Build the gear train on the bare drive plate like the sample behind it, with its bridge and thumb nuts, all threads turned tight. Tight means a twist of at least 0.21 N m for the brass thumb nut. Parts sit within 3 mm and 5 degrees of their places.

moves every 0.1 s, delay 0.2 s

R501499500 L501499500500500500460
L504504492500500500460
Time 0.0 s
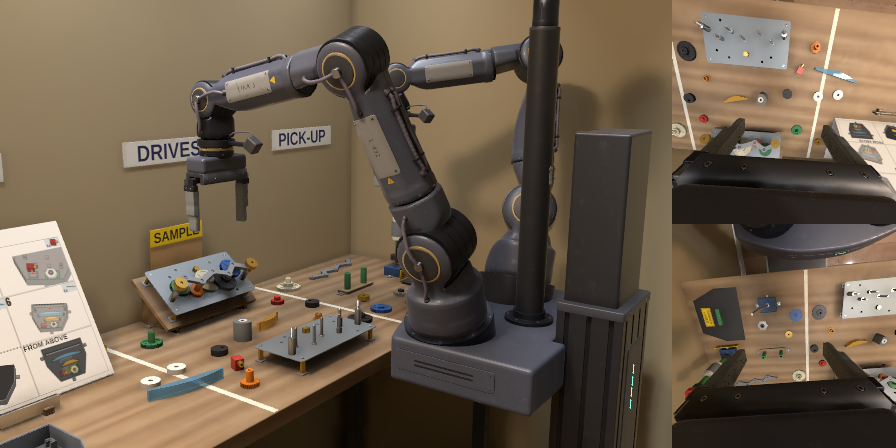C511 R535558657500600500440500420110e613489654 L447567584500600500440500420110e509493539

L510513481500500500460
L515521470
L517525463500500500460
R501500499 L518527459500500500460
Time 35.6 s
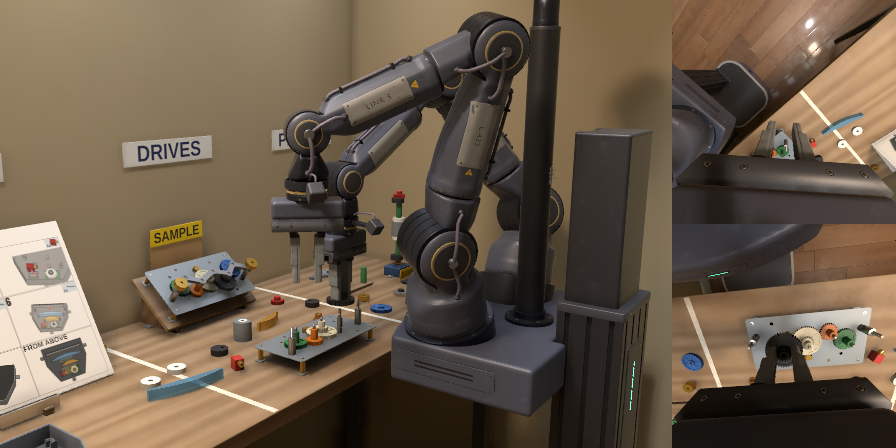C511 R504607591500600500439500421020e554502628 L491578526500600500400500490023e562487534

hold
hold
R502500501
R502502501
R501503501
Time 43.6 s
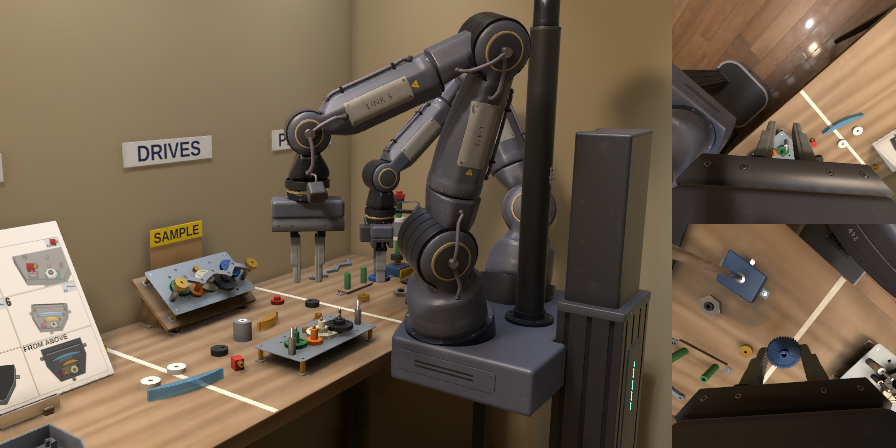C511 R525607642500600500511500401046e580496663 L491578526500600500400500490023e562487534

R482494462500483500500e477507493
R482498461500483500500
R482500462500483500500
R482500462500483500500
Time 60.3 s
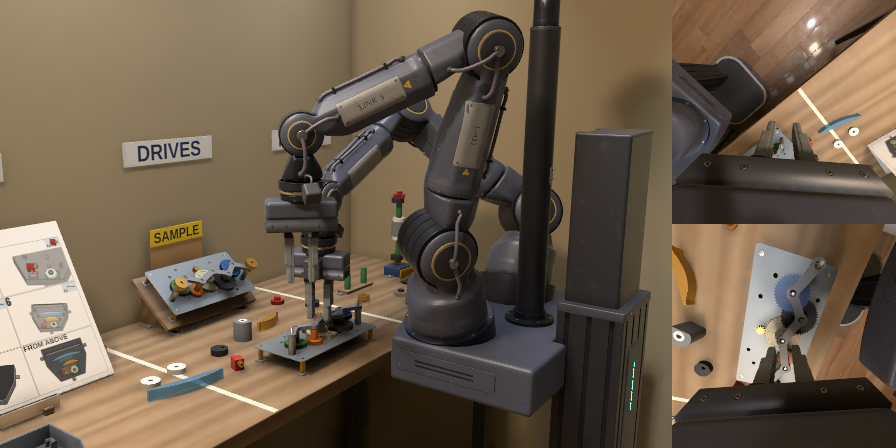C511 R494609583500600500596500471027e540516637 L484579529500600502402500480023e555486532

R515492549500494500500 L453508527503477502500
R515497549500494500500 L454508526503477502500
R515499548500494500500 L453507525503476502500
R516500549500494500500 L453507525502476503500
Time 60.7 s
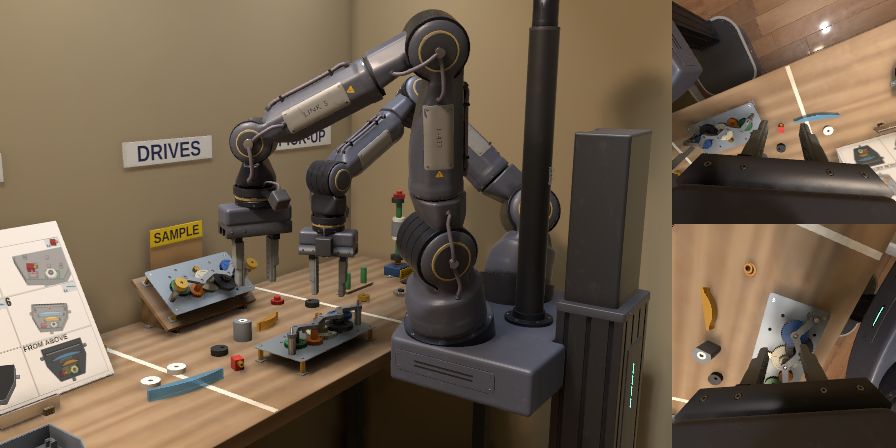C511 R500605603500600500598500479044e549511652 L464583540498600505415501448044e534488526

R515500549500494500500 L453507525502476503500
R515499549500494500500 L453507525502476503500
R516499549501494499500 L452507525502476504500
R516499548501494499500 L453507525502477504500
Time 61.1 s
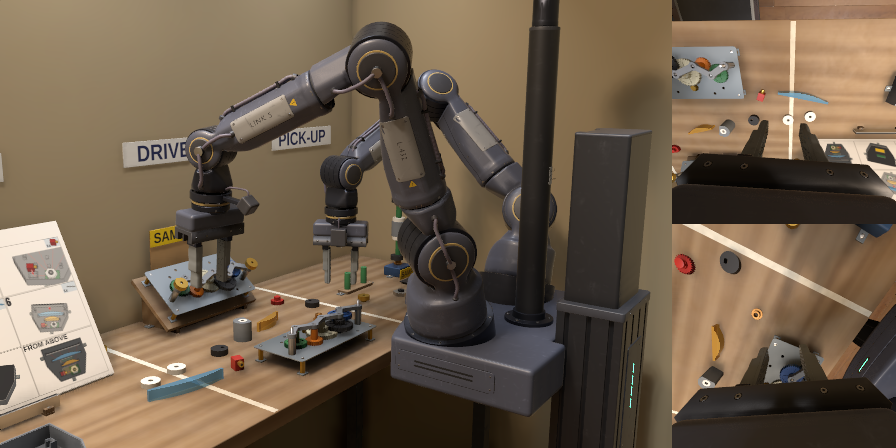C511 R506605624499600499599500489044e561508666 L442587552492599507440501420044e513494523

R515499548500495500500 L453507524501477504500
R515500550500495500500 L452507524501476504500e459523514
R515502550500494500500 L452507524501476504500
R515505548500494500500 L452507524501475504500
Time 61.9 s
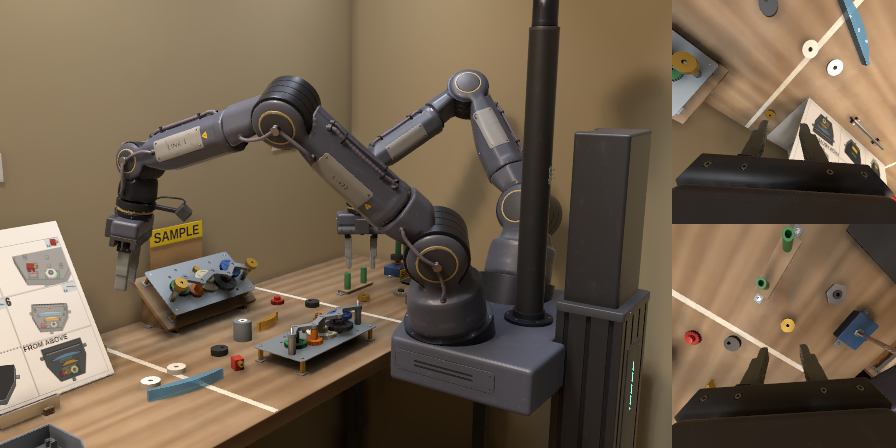C511 R518612665500600500600500506044e581510683 L397595574480598498512500401044e479516540

R502511502 L473535512499478504500
R501503500500500500500 L484537506499481504500
L493532502499487503500
L498523500500493501500
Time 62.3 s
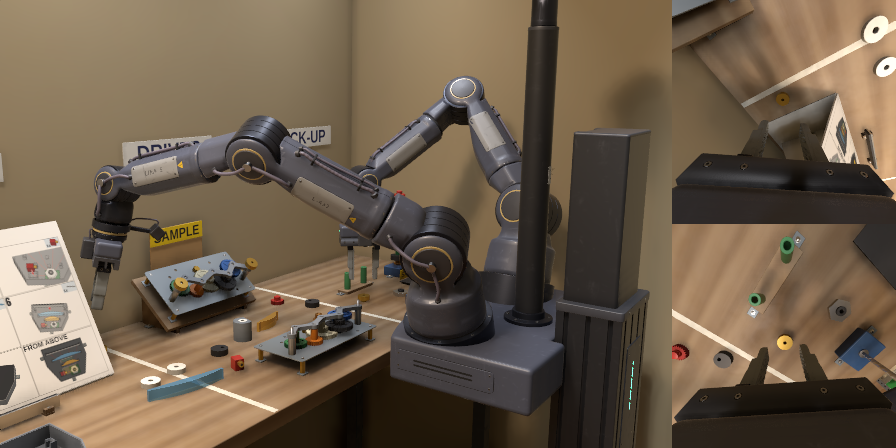C511 R518616666500600500600500507044e579512685 L387609579478597490540500408044e469531553

L500512499
hold
L501499500500500501500
hold
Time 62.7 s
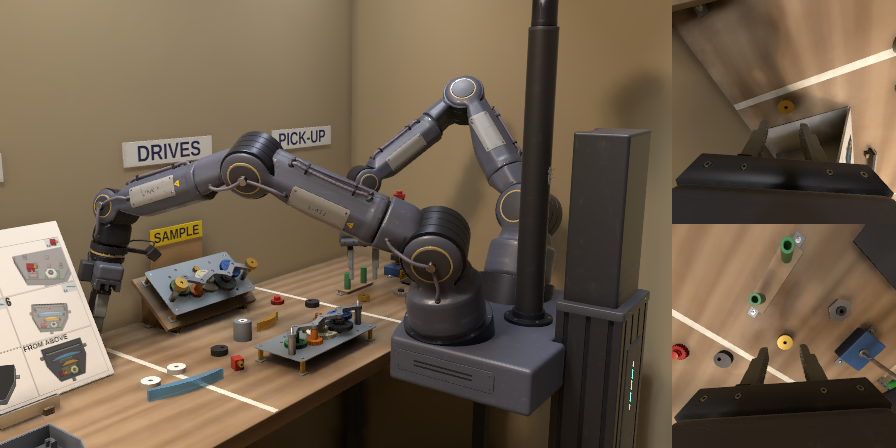C511 R518616666500600500600500507044e579512685 L386616579478597489545500411044e468535555

hold
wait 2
R502510498 L504508500
R503520497 L507518500
R503525498 L505524500
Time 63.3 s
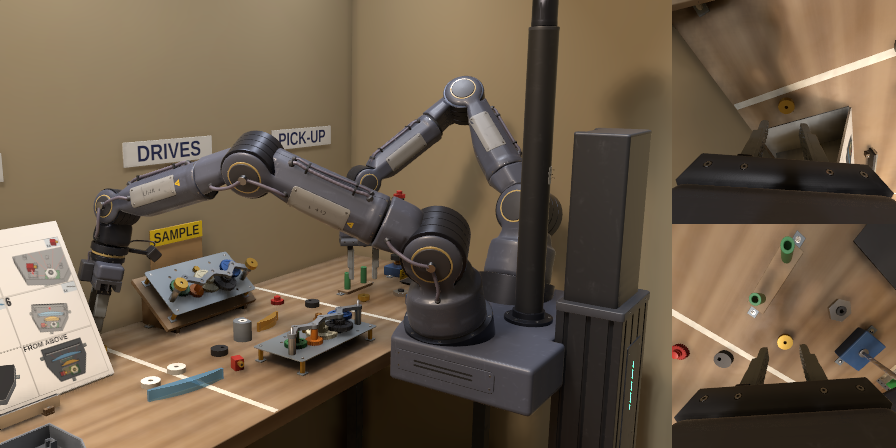C511 R518617666500600500600500507044e579513685 L386616579477597489545500411044e468535555

R501523499 L502522500
R501518499 L501517500
R501511500 L501511499
R501505500 L502505499
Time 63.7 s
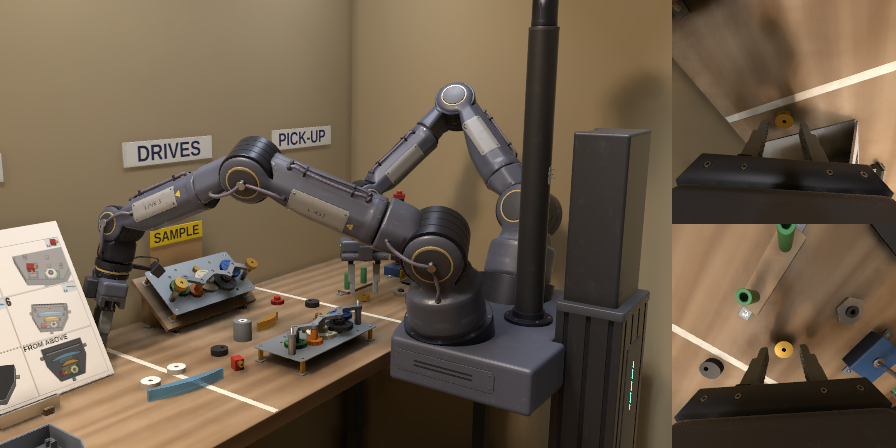C511 R519627665500600500600500507044e573517687 L388626580477597489545500411044e467539556

R501501500 L502501500
hold
R501499500500500500460 L501499500500500500460
R501499500500500500460 L501499500500500500460
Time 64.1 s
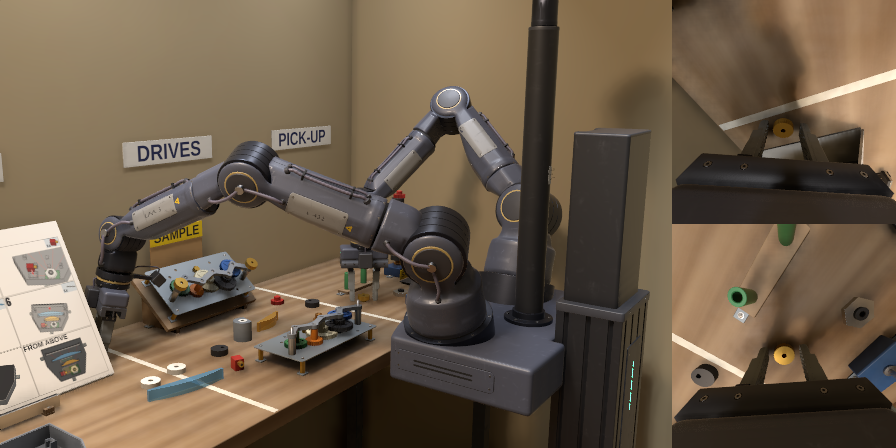C511 R519629665500600500600500507044e573518687 L388629579477597489545500411044e466539556

R501499500500500500460 L501499500500500500460
hold
R501500500500500501460 L501499500500500500460
R501500500500500501472
R501500500500500500500
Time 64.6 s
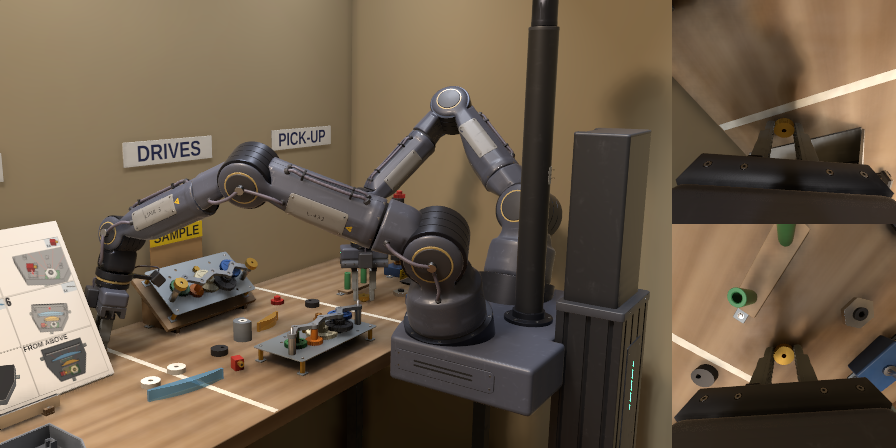C511 R519629665500600500600500507027e573518687 L387629579477597489545500411027e466539556

hold
hold
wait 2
R501485500 L502482500e502494496
R501469499500498500500 L502464500
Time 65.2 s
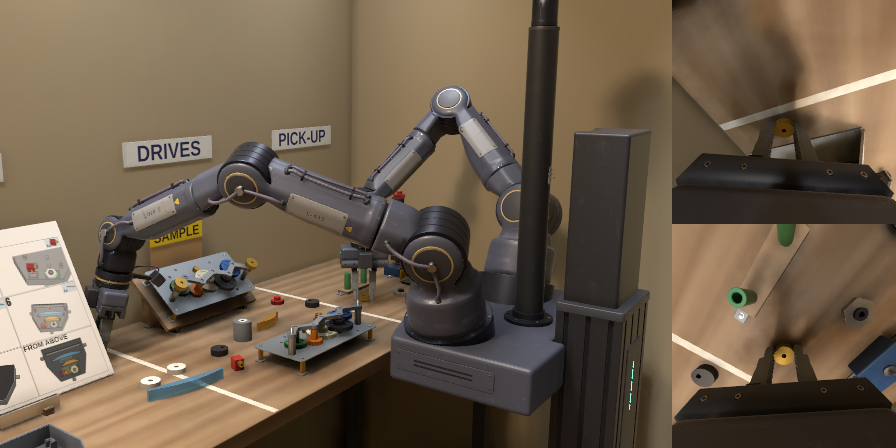C511 R519629665500600500600500507027e573518687 L387629579477597489545500411027e466540556

R502458497500491500500 L505451498
R501453493500483500500 L511448498500501500500
R499455484500476500500 L524454496500502500500
R498460473500471500500 L536462494
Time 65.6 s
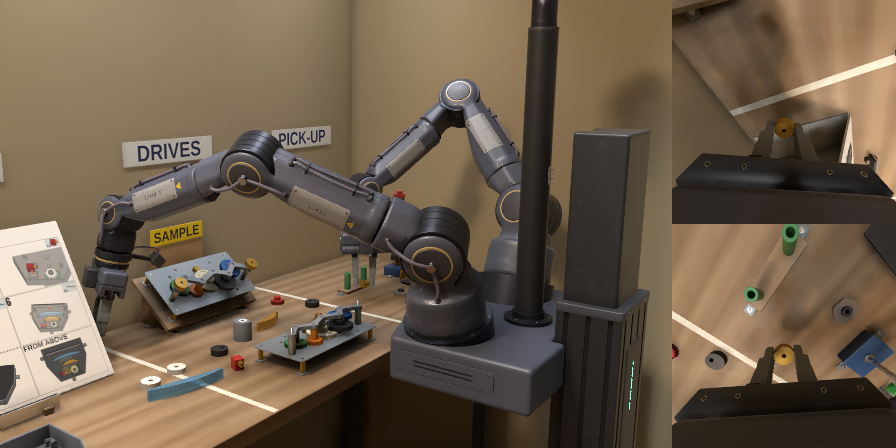C511 R519616664500600500599500516027e581510684 L389613579477597489545500411027e471529553

R498474462500470500500 L546477491500501500500
R497486455500470500500 L552490490
R496494452500470500500e477507497 L554497489500501499500
R496498452499471500500e473509496 L554499490500502499500
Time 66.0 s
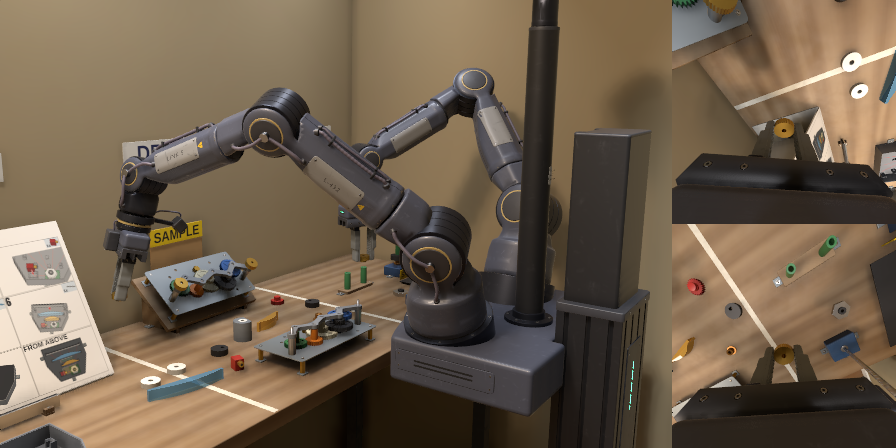C511 R518601651500600501583500556027e580507680 L405600576476597489543501410027e484510545

R497500451499471500500 L555499490
R497500451500471500500 L555499489499501500500
R497500450500470500500 L555499489
R497501452499471500500 L554500490500501499500
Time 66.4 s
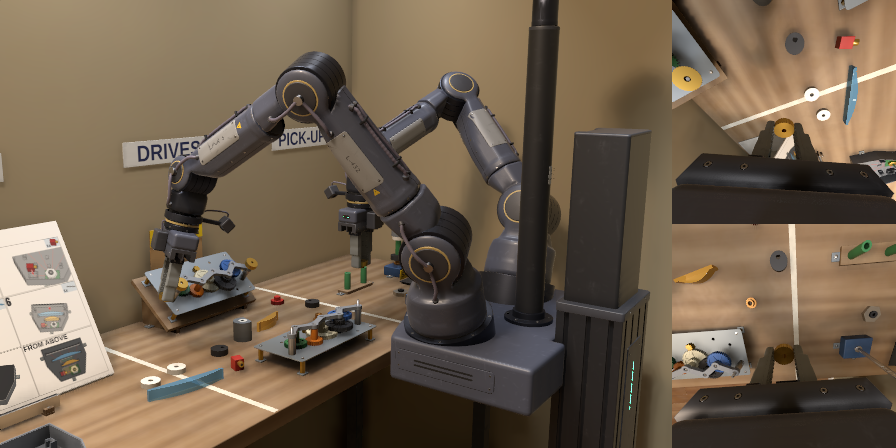C511 R515600627500600501544499590027e567511676 L432599571476596489541500409027e499499538

R497505455499472500500 L555500490500501499500
R498509461500476501500 L554499490500502500500
R498513472500483501500 L555499490
R500514485500492500500 L554500490500501499500
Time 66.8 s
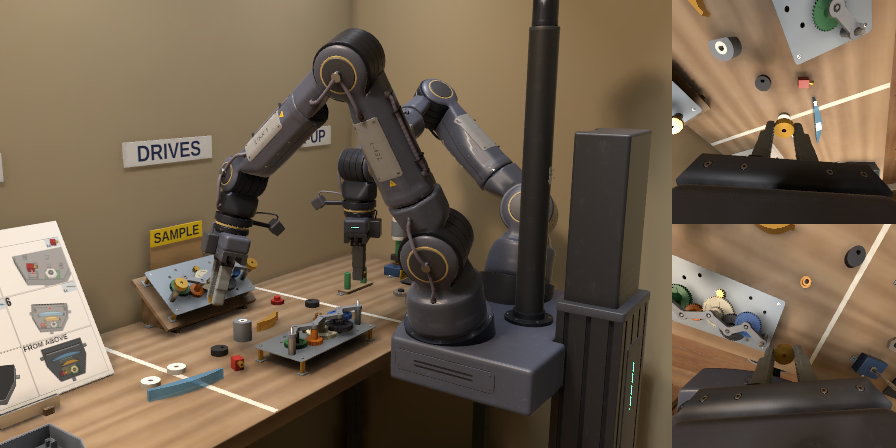C511 R514602609501600500508500600027e553516668 L452600567476597490539500408027e514492532

R501509495499497500500 L550504491
L545509492500501499500
L532513495
R501499500 L519515498
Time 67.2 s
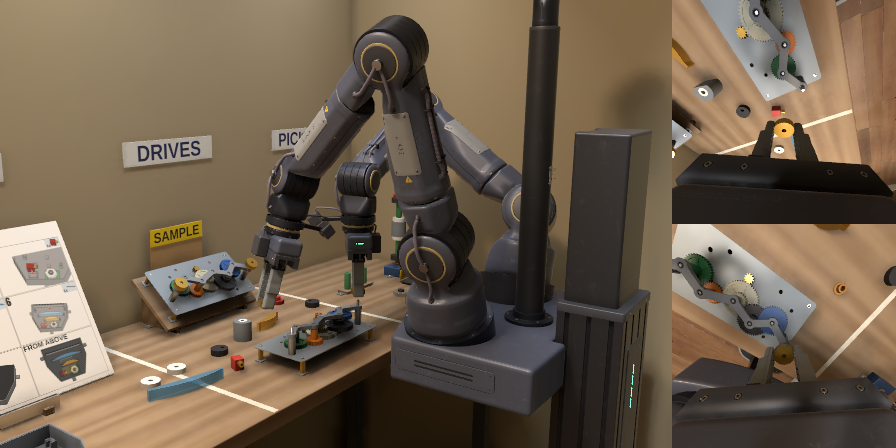C511 R513607603500600500496500600027e549518666 L475601562476597491538500407027e527489525

L508510499
hold
hold
hold
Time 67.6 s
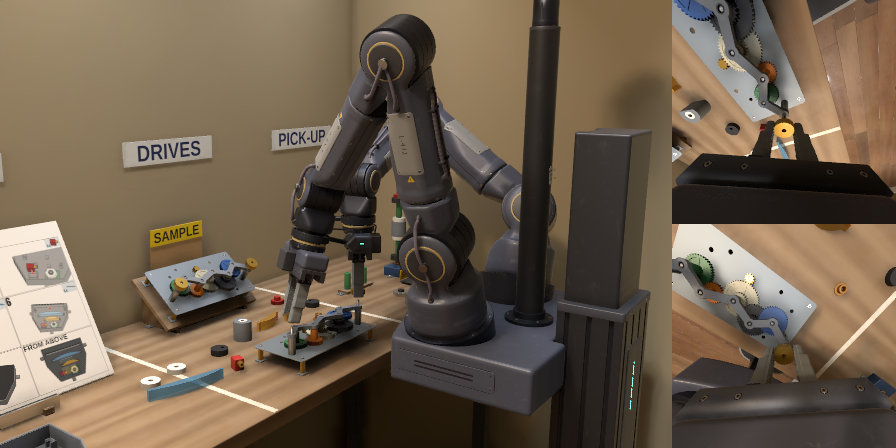C511 R513607603500600500496500600027e549518666 L482606561477597491537500407027e525489526

hold
R501501500 L501500501
R501503501 L500502501
R501504501 L500504501
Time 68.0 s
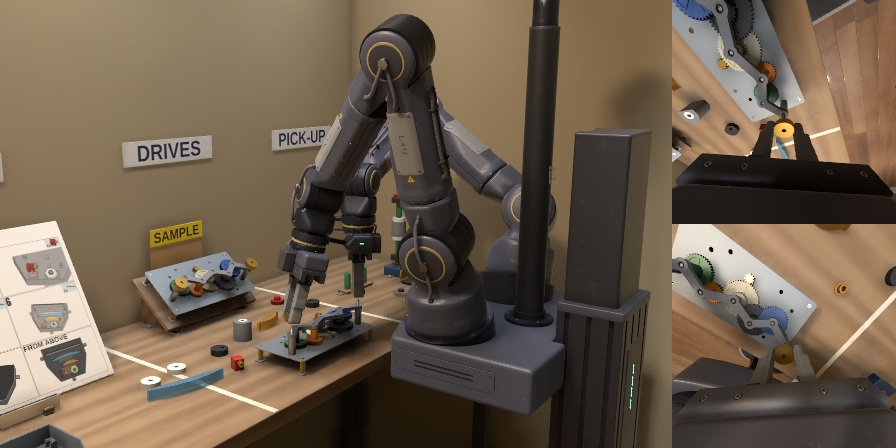C511 R513607603500600500496500600027e549518666 L482606561477597491537500407027e525490526

R501504500 L501505501
R502504500 L502505500
R502505500 L502504500
R501505500 L501504500
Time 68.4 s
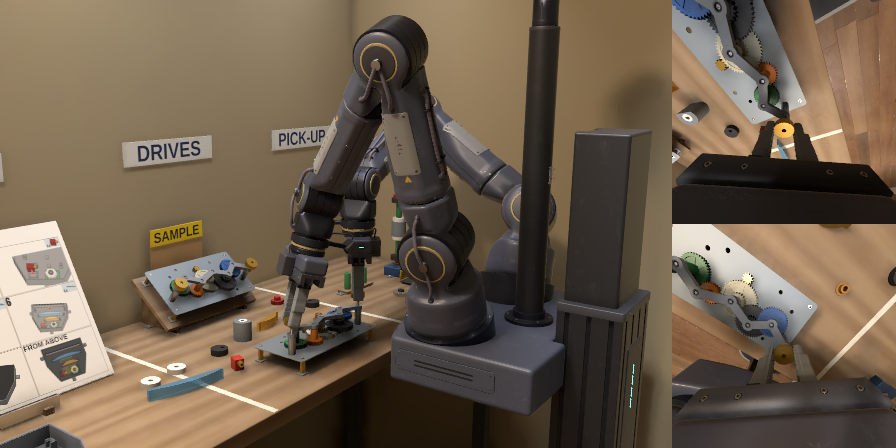C511 R513609603500600500496500600027e548519666 L481609562477597491537500407027e522490527

R501504500 L501504500
hold
hold
R501499500
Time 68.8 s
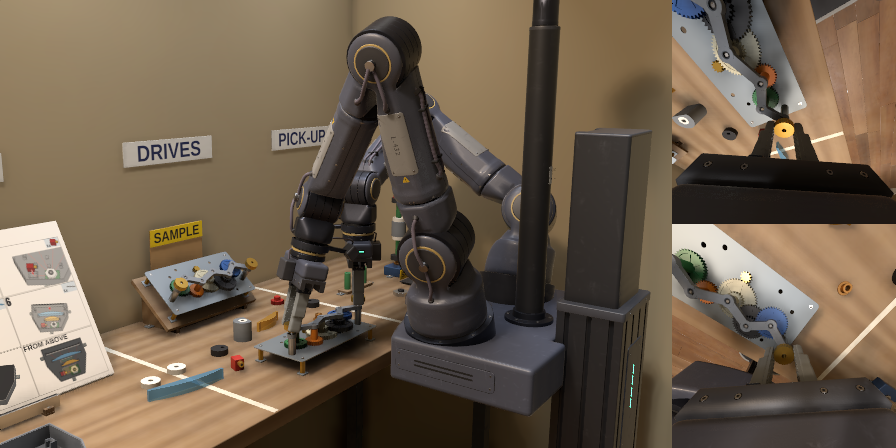C511 R513611603500600500496500600027e548520665 L481610561477597491537500407027e521490528

hold
hold
hold
R501499500500500500511 L501500500500501500511
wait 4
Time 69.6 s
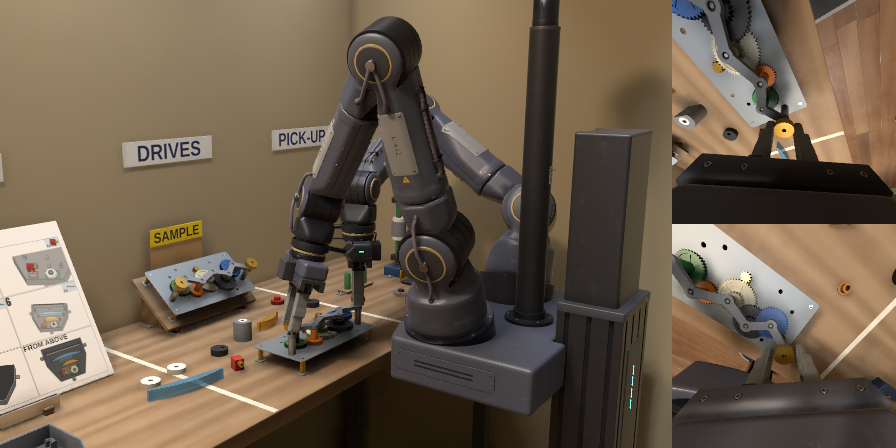C511 R513611603500600500496500600038e548520665 L481610562477597491537500407038e521490528

hold
R502500500500501500500 L502499500500496500500
R502501500500507500500 L502500499502481497500
R501501500500512501500 L502500499504466494500
R501500500500513501500 L502500500505460494500
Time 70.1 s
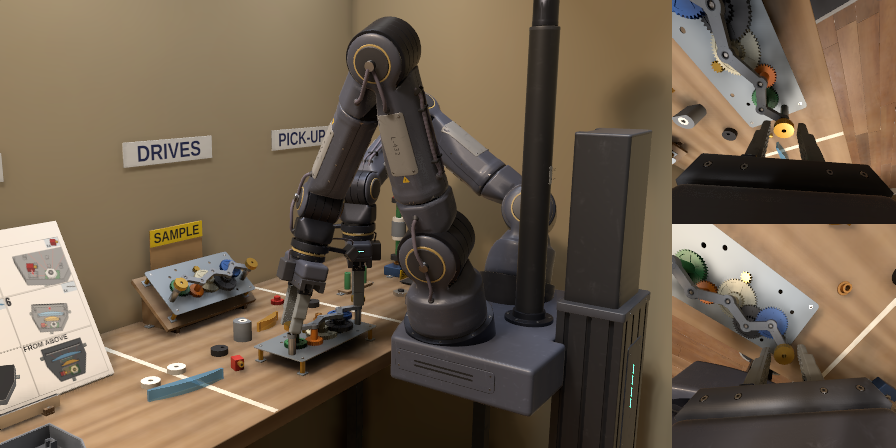C511 R513611603500600500498500600038e548519665 L482610561478597490542500409038e520490529

R502499500500513500500 L503500500506460494500
R502499500500514500500 L502500500507460495500
R501500500500514500500 L501500501508461497500
R501500500500514500500 L501500502508460498500
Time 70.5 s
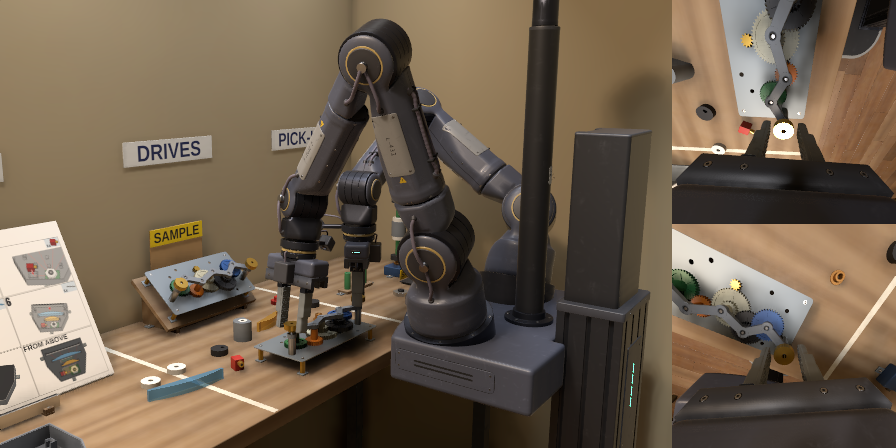C511 R514611603500600500518500598038e549517664 L482611561494599490586500448038e517491530

R501499500500512500462 L501499502507464499462
R501499500500507500500 L501499501505478499500
hold
hold
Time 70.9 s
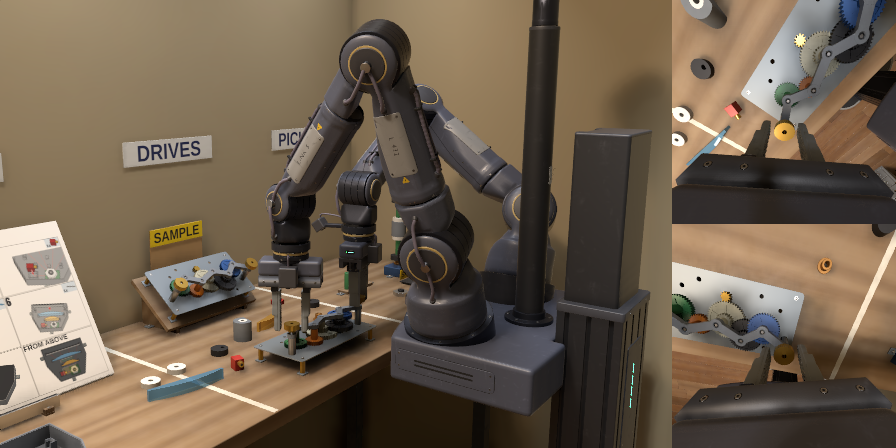C511 R514611603500600500536500593037e549516662 L482611562500600499600500502036e518491529

hold
hold
L500499500500500501500
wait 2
R501499500500522500500 L500499500500522501500
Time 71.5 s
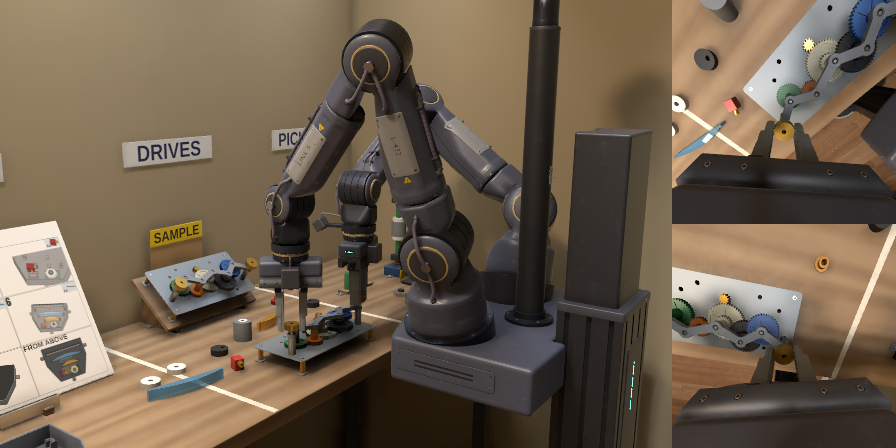C511 R514611603500600500537500593027e549516662 L482611562500600500600500504027e518491529

R501500500500545500500 L500499500500545501500
R501500500500553500500 L500499500500554501500
R501499500501553500500 L501499500500554501500
R501500500501553500500e505488486 L501499500500554501500
